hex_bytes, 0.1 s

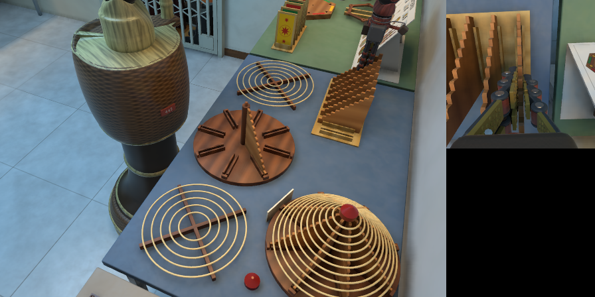R 529 723 1094, 0 100 0, 40 0 92, 5. Base. Camera 825, 0 73 68, 100 0 0

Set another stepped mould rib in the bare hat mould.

8037FF7BC800800800FFF800800800
